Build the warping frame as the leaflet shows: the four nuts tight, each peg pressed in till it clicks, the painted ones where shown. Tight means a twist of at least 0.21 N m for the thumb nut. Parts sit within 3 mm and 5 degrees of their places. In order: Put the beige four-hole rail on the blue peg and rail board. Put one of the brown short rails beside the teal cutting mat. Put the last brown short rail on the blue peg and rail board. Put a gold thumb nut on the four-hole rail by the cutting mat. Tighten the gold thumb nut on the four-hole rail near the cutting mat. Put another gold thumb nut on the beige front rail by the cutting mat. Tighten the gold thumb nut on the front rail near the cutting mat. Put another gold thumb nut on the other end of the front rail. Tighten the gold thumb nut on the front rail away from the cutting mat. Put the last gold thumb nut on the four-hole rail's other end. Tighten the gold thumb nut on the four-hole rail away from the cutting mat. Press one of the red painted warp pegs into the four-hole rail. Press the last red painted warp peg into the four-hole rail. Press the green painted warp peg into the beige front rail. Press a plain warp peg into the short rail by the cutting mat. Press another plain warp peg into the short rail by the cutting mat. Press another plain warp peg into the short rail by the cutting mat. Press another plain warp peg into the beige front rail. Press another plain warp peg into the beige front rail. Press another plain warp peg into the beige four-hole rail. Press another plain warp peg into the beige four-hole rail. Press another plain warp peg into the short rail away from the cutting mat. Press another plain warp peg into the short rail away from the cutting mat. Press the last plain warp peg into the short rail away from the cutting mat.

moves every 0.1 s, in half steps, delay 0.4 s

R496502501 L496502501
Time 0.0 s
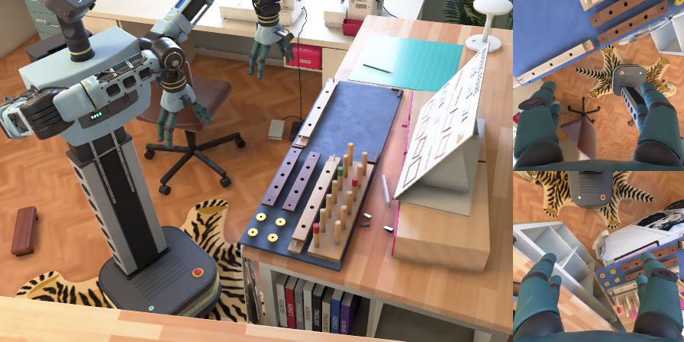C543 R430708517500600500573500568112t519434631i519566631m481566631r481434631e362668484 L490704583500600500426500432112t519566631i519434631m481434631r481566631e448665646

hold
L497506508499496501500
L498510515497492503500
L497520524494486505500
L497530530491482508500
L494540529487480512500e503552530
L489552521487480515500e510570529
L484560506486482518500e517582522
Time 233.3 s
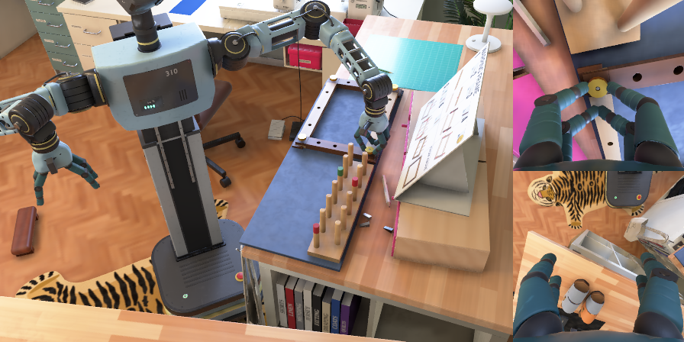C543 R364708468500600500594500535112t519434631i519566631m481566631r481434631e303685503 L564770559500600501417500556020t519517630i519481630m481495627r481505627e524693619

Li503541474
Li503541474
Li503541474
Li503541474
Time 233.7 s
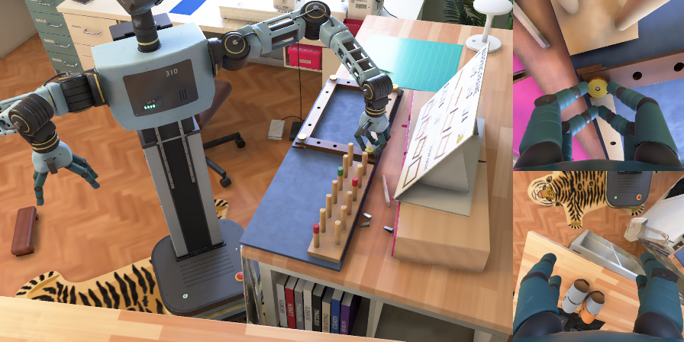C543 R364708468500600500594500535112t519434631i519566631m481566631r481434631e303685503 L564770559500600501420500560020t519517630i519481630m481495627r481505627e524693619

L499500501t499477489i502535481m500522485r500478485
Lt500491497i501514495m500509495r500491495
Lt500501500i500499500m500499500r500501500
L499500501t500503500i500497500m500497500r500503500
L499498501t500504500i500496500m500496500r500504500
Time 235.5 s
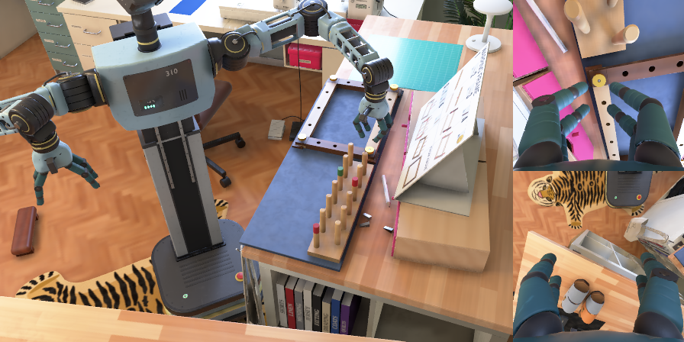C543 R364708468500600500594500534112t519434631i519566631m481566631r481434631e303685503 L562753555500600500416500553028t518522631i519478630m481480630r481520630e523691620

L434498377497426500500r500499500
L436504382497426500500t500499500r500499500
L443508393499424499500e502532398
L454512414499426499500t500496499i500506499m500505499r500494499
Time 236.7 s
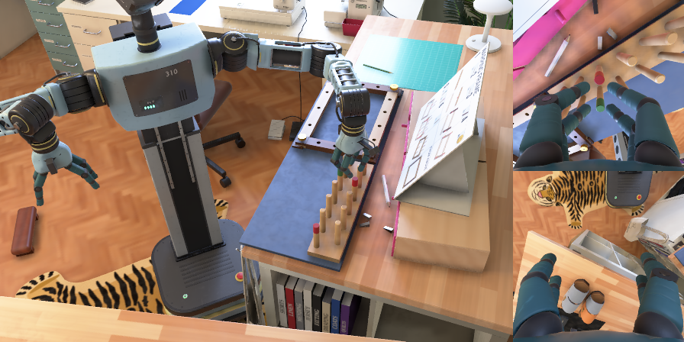C543 R364708468500600500594500535112t519434631i519566631m481566631r481434631e303685503 L540747511500600501419500441023t518519631i519481631m481481631r481520631e529708586

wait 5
L500502503
hold
hold
hold
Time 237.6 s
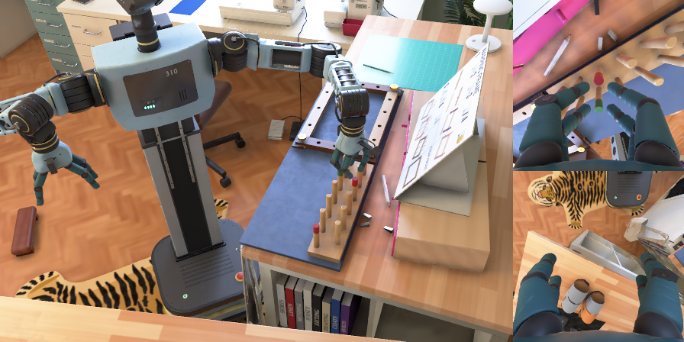C543 R364708468500600500594500535112t519434631i519566631m481566631r481434631e303685503 L540747511501600500420501440023t518519631i519480631m481481631r481520631e529708585

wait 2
L497512503
L497524503499498501500
L497534503
L499538501
L499536501
L499532501500500500500t500495500i500505500m500504500r500495500
L499522501
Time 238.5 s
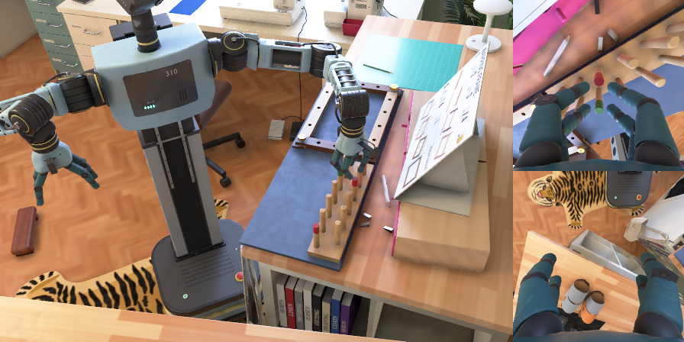C543 R364708468500600500594500535112t519434631i519566631m481566631r481434631e303685503 L540748511500600500421500439023t518520631i519480631m481481631r481520631e529708586

Lt500495500r500495500
Lt500495500i500505500m500504500r500495500
Lt501500500i500499500m500504500r500495500
L499498501t500501500m500504500
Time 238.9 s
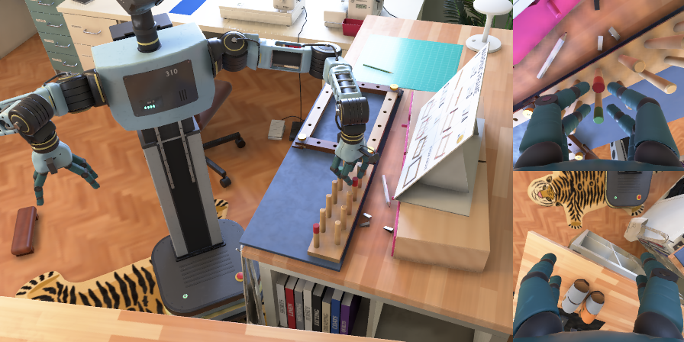C543 R364708468500600500594500535112t519434631i519566631m481566631r481434631e303685503 L540754511500600500421500439022t518519631i519481631m481481631r481519631e529709586

L500492503t500493497i500510496m500508497r500492496
L499476501t500481491i500529486m500524487r500476486
L500456503t500477488i500534480m500529482r500471481
L498426504t500487494i500520489m500519489r500480489
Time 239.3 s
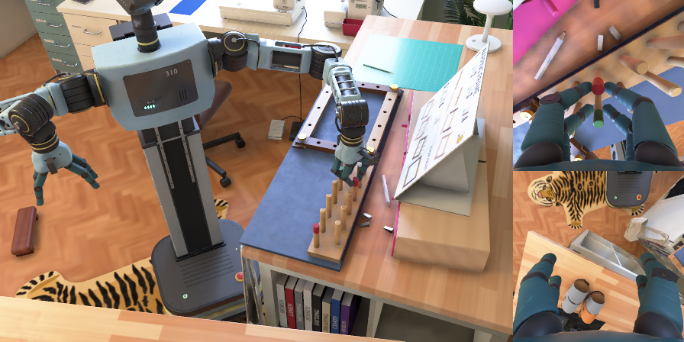C543 R364708468500600500594500535112t519434631i519566631m481566631r481434631e303685503 L540755511500600500421500439014t519514631i519484631m481486631r481513631e529709586

L500398506t500487494i500519489m500519489r500480489
L501398510t500503502i500499501m500500501r500501501
L501432510t500506503i500493503m500494503r500507503
Lt500505503i500494503m500495503r500506503
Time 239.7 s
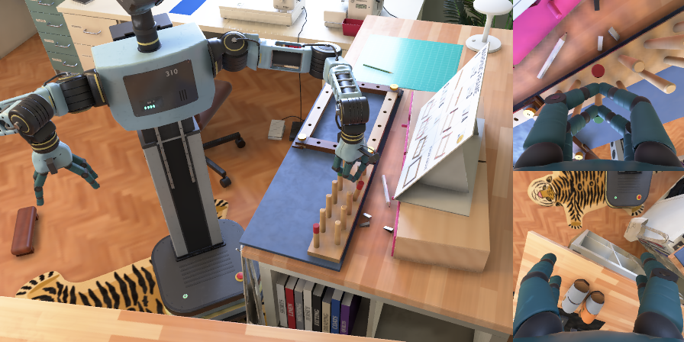C543 R364708468500600500594500535112t519434631i519566631m481566631r481434631e303685503 L540752511500600500421500439000t519506628i519495627m481494628r481505627e529709586

L500490506
hold
hold
L506502495507510507500t500502500i500497501m500498500r500503500
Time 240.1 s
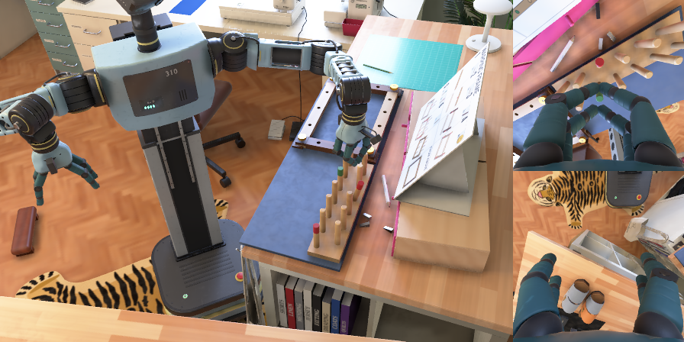C543 R364708468500600500594500535112t519434631i519566631m481566631r481434631e303685503 L541737512500600499421500439000t519508629i519493628m481492629r481507629e529705585

L512504486513522515500t500506500i500494501m500494500r500507500
L515508481519530521500i500494500m500494500e488484427
L515512478520532522500t500505500i500495500m500495500r500505500e484476426
L515514481520530519500t500504500i500495500m500495500r500505500e482468421
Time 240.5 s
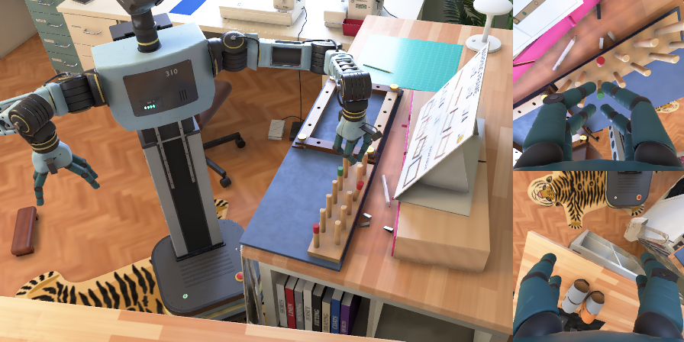C543 R364708468500600500594500535112t519434631i519566631m481566631r481434631e303685503 L541736512500600500421500439006t519511631i519489631m481489631r481510631e529705585

L512516484519528515500e479468430
L512528486514520509500e481474447
L512538486e486478461
L510542491
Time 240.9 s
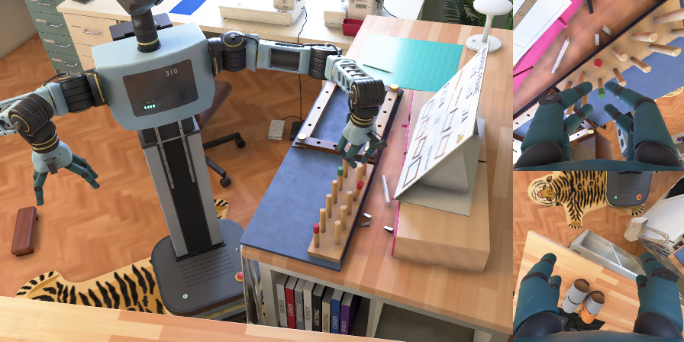C543 R364708468500600500594500535112t519434631i519566631m481566631r481434631e303685503 L543737509490599509414496450017t519517631i519484631m481483631r481517631e528704576

L506538495
L503528500
hold
hold
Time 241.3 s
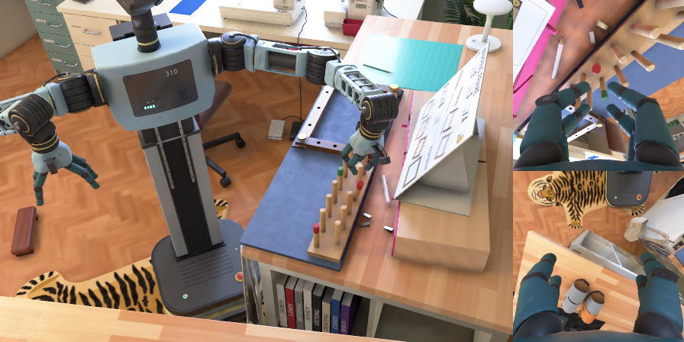C543 R364708468500600500594500535112t519434631i519566631m481566631r481434631e303685503 L545741507484597520408493461023t519520631i519480631m481480631r481520631e525701567

hold
hold
hold
hold
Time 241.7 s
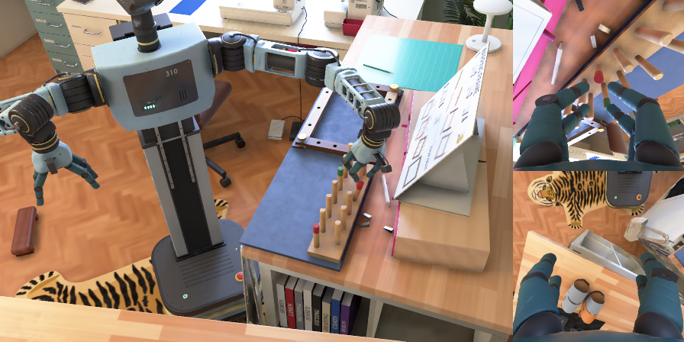C543 R364708468500600500594500535112t519434631i519566631m481566631r481434631e303685503 L546746506485597520408493461024t519520631i519480631m481480631r481520631e525701565

hold
L496512504
L494524505
L493536507
L493540507
L493538507
L493532507497500500500t500494500i500506500m500505500r500495500
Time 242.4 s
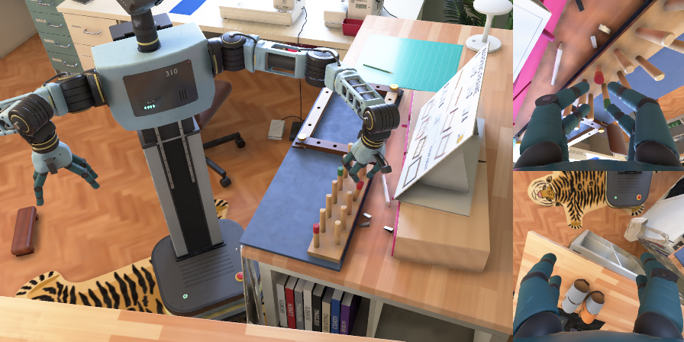C543 R364708468500600500594500535112t519434631i519566631m481566631r481434631e303685503 L546746506485597520408494461024t519520631i519480631m481480631r481520631e525701566

L494522505
Lt500494500m500505500r500495500
L498506504t500496500i500505500m500505500r500495500
Lt500499500i500501500m500505500r500495500
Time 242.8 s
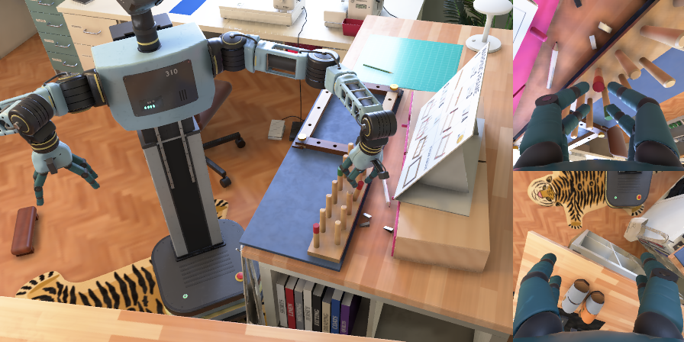C543 R364708468500600500594500535112t519434631i519566631m481566631r481434631e303685503 L545752507485597520408494461023t519520631i519480631m481480631r481520631e525704567

L499498501t500488495i500519492m500517493r500484493
L500490500t500477488i500534480m500530482r500471482
L502476496t500475486i500537476m500530479r500470480
L504456496t500479488i500533480m500521485r500479486
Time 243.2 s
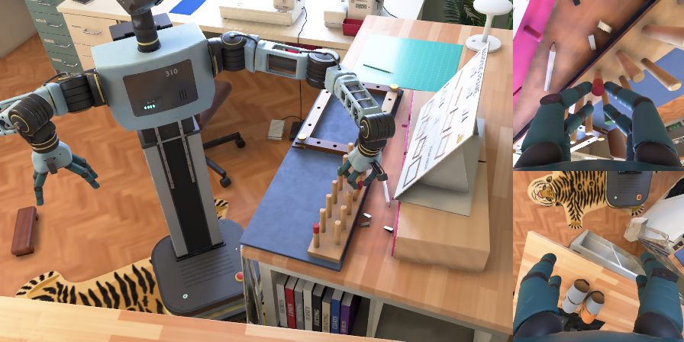C543 R364708468500600500594500535112t519434631i519566631m481566631r481434631e303685503 L545754507485597519408493461013t519514632i519484632m481486631r481514631e526705569

L507424499t500481490i500531482m500520487r500481488
L508396509
L518380529t500480489i500533479m500521485r500478486e500436506
L533384554500500497500t500479489i500534478m500522485r500478485e506426527
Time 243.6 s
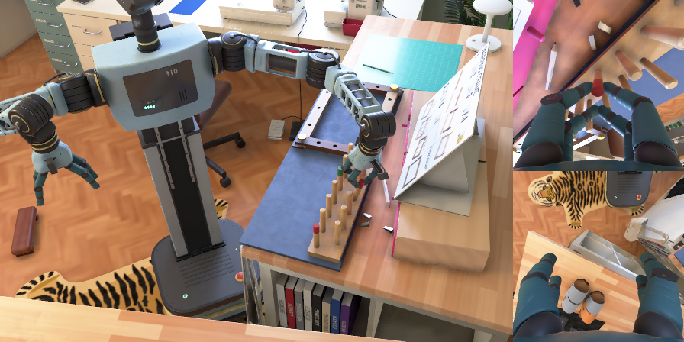C543 R364708468500600500594500535112t519434631i519566631m481566631r481434631e303685503 L545752507485597519408493461010t519512630i519486631m481495628r481505627e526704568

L551416583497500494500i500535478r500477485e514438560
L566452605493500493500t499478488i500535477m500523484r500477484e520464582
L571480622493500493500m500524483r500476484e518488603
L568494631493500493500
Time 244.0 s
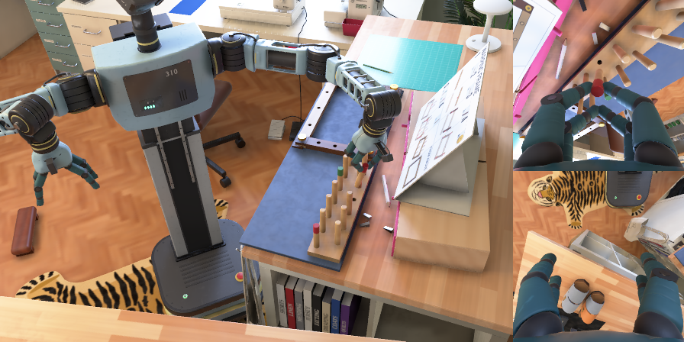C543 R364708467500600500594500535112t519434631i519566631m481566631r481434631e303685503 L547736508485597518408493461010t519512630i519486631m481495628r481505627e525698568

L560500637493500493500
L552502640493500493500
L546502642493500493500
L539502643495500491500
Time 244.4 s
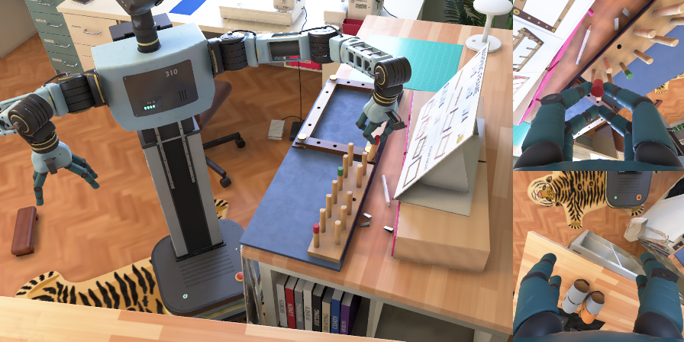C543 R364708468500600500594500534112t519434631i519566631m481566631r481434631e303685503 L558727524489598515408496461009t518512630i519486631m481495628r481505627e529692580

L536500646496500493500
L531500647496500493500
L529502647496500493500
L527502648495500494500
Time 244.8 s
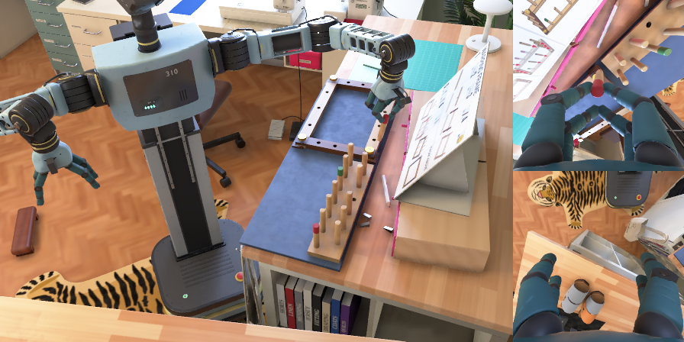C543 R364708468500600500594500534112t519434631i519566631m481566631r481434631e303685503 L567727547493599511408498462009t518512630i519486631m481495628r481505627e529695600

L526502647495500494500e459504583
Re504488499 L524502648495500494500e454488580
L524504648495500491500e448474577
Re507496496 L524508646495500491500t501478488i499536476e447462573
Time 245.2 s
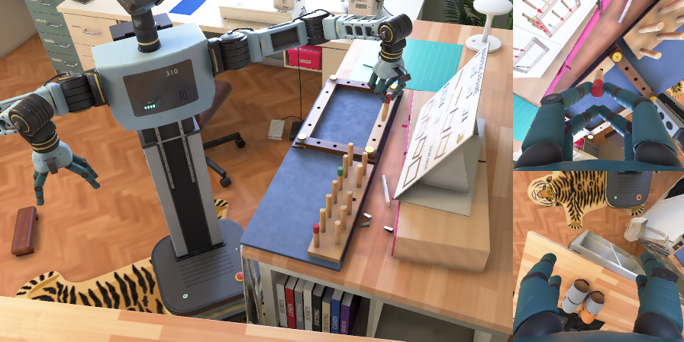C543 R364708468500600500594500534112t519434631i519566631m481566631r481434631e303685503 L572727570498600507408501462009t518512630i519486631m481495628r481505627e525699617

L522534631496500490500e445458564
L518564608e451470550
L511584577
L506590548499500496500
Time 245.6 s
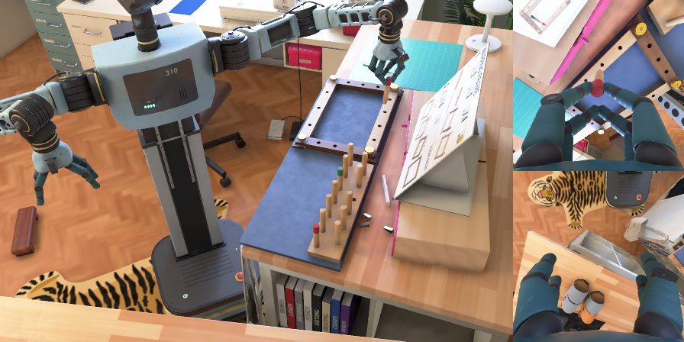C543 R364708468500600500594500535112t519434631i519566631m481566631r481434631e303684503 L577728593501600503408502462009t518512630i519486631m481495628r481505627e517699631

L502578526499500499500
L499560511
L497536506
hold
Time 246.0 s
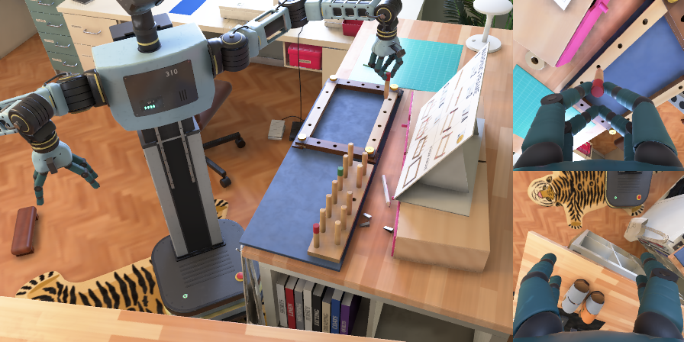C543 R364708468500600500594500534112t519434631i519566631m481566631r481434631e303685503 L580738610504600502408504462009t519512630i519486631m481495628r481505627e509694640

hold
hold
hold
hold
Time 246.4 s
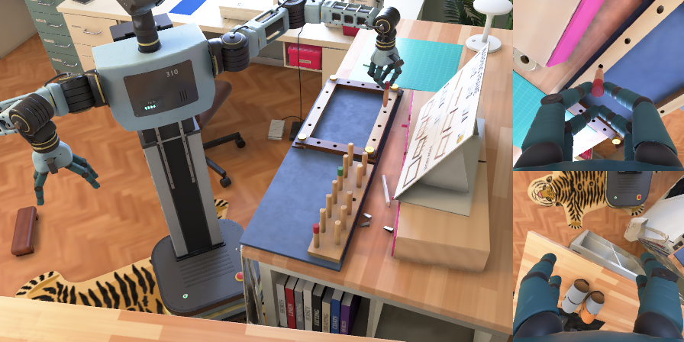C543 R364708468500600500594500535112t519434631i519566631m481566631r481434631e303685503 L580747612504600502408505462009t519512630i519486631m481495628r481505627e508695642

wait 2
L499502499
L499506496
L499510493
L499512493
L500512494t499479489
L500514497
L499514499
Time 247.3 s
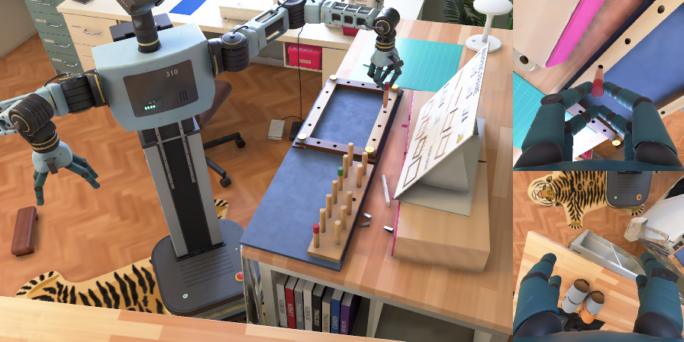C543 R364708468500600500594500535112t519434631i519566631m481566631r481434631e303685503 L580747612504600501408505462009t519512630i519486631m481495628r481505627e508695642

L497514500
L496514501
L497514503
L499514501
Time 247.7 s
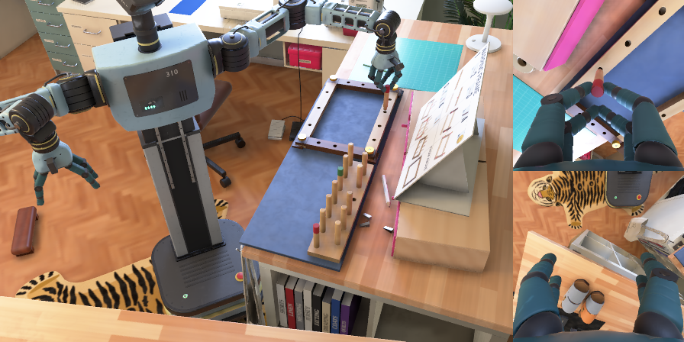C543 R364708468500600500594500535112t519434631i519566631m481566631r481434631e303685503 L581749610504600502408505462009t518512630i519486631m481495628r481505627e508695641

L499512501
hold
hold
L499506501
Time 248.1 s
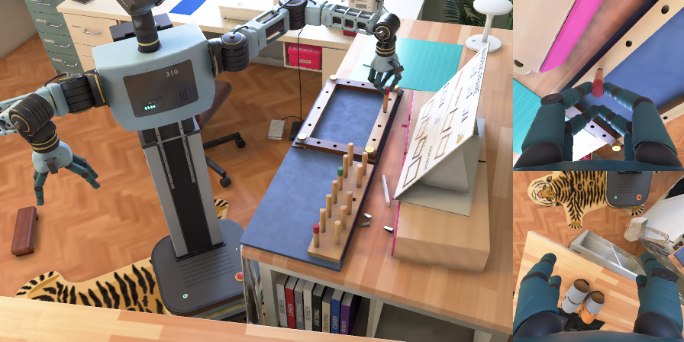C543 R364708468500600500594500535112t519434631i519566631m481566631r481434631e303685503 L580751610504600502408505462009t518512630i519486631m481495628r481505627e508695641

Lt501479489i499536475
hold
hold
L499514501
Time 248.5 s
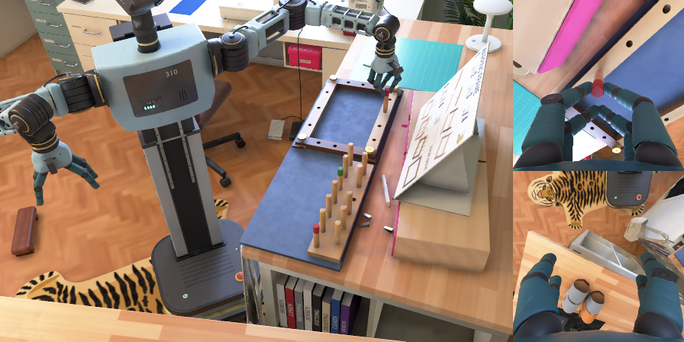C543 R364708468500600500594500535112t519434631i519566631m481566631r481434631e303685503 L580752610505600501408505462009t518512630i519486631m481495628r481505627e508696641

L499524501503500500500t500478488i499537474m500525482r500475482
L500530500i499537474e501506499
L500530500t499477488i499537474e501506499
Lt499475487i499539471m500528479r500472480e500508500
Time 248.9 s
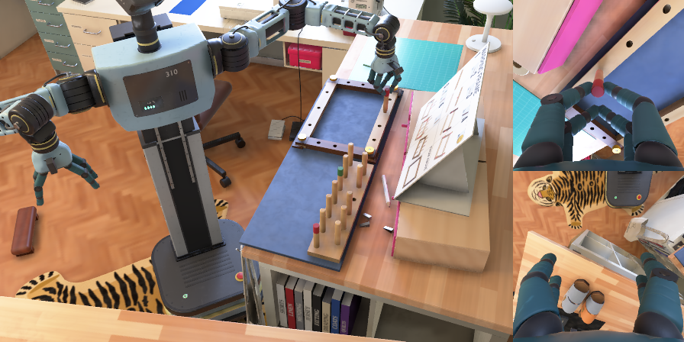C543 R364708468500600500594500535112t519434631i519566631m481566631r481434631e303685503 L580753610505600501408505462009t519512630i519487631m481495628r481505627e508696641

L503522503t500473485i499541468m500530476r500470477
Li499542467m500531475r500469476
Lt500471483i500541469
hold
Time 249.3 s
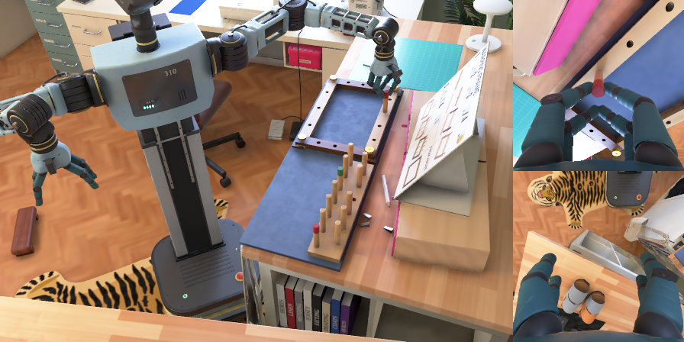C543 R363708468500600500594500534112t519434631i519566631m481566631r481434631e303685503 L580755610505600502408506462009t519512630i519487630m481495628r481505627e509696641

hold
L503510503t500485493i500524488m500518489r500483490
L501504504t500501500i500501500m500501500r500501500
L503500503t500502500i500498500m500498500r500502500
L500492503t500504500i500497500m500496500r500504500
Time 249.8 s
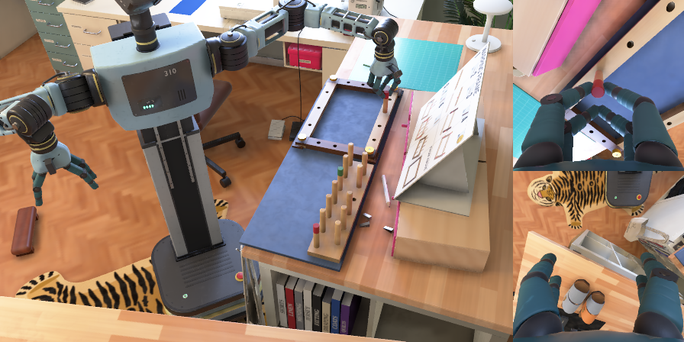C543 R363708468500600500594500535112t519434631i519566631m481566631r481434631e303685503 L580755610506600501408506462009t519512630i519487630m481495627r481505627e509697641

L499474501t500506501i500494500m500491501r500508501
L494458497t500507501i500494500m500489502r500510502
L481450474500494500500t500505501i500496500m500490502r500509502
L467452443500490500500t500502500m500493502r500507502
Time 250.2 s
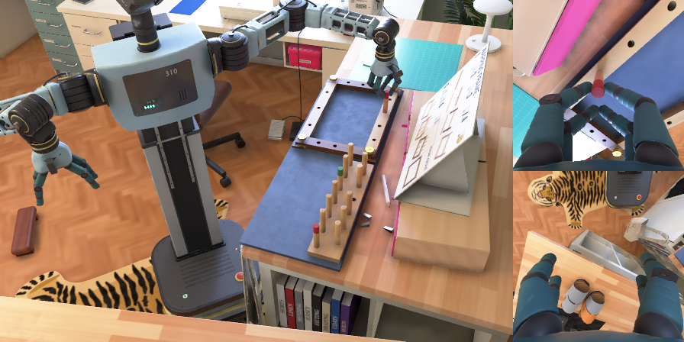C543 R364708468500600500594500535112t519434631i519566631m481566631r481434631e303685503 L581755610505600502408505462014t519514630i519484631m481493628r481508628e509697641

L453464413500488503500m500495501
L443478393500488503500m500497501r500503501e512496486
L438488381499488501500e521500478
L434496377499490501500i500501500m500501500r500499500e524506476
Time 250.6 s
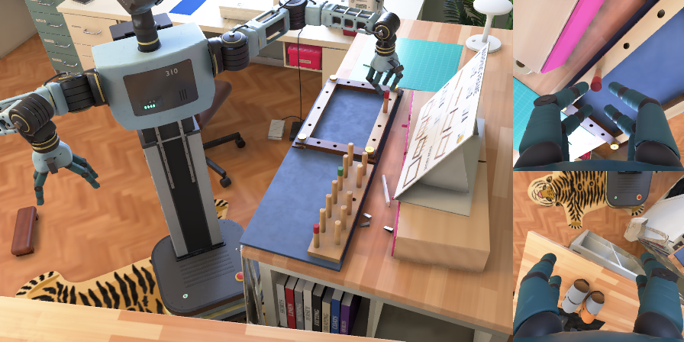C543 R364708468500600500594500535112t519434631i519566631m481566631r481434631e303685503 L579749608505600502408505460026t519521631i519479631m481483630r481517630e509696641

L432498375499488501500m500499500r500501500
L432500375499488501500
L432500375499488501500m500499500
L432502375499488501500
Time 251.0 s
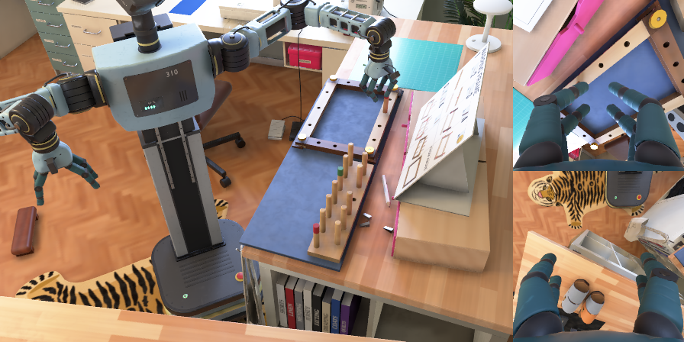C543 R364708468500600500594500535112t519434631i519566631m481566631r481434631e303685503 L571745591504600503411505454026t519521631i519479631m481480631r481520631e510695640

L432502375497486503500
L432502375497486503500
L432502375497486503500
L432502375499486501500m500501500
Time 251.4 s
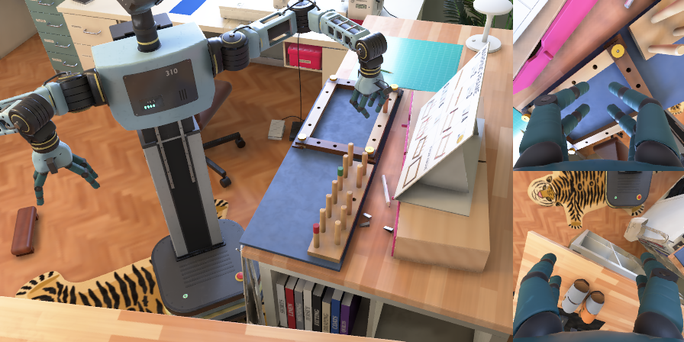C543 R364708468500600500594500535112t519434631i519566631m481566631r481434631e303685503 L561744570504600503414505449025t519521631i519480631m481479631r481521631e515695634

L432502375497486500500t500497499i500506498m500506498r500494498
L432502375497486500500t500501500i500500501m500501500r500500501
L432500375497488500500t500496499i500507498m500507498r500493498
L432500378499488501500t500501501i500497501m500498501r500502501
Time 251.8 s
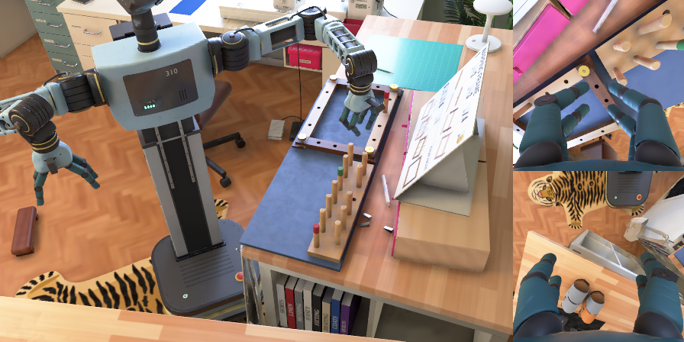C543 R364708468500600500594500535112t519434631i519566631m481566631r481434631e303685503 L551744552502600503418503443025t519521631i519480631m481479631r481521631e522696622

L432500375499488501500e513508380
L432502375497486500500e504504377
L432502375497486500500
L432502378497486500500
